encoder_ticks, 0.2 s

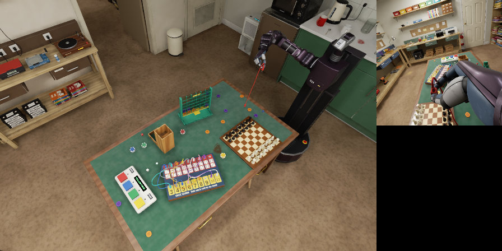R joints 134 60 -109 83 -62 50 -122, 572 -233 551, 23 79 -57, 96 -28 0, 2, tips 11 28 104, 16 47 106, 6 38 53, -8 36 47, -18 35 42. Torso joints 661. Base. Camera 1661 387 1472, -35 -47 -81, -80 60 0
3571,2731,807,2992,1346,2614,655,2,11,28,104,16,47,106,6,38,53,-8,36,47,-18,35,42,661,0,0,2048

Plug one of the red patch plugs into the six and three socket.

3565,2730,812,2977,1352,2619,639,0,14,41,100,16,32,99,6,37,53,-8,36,46,-18,35,42,661,0,0,2048
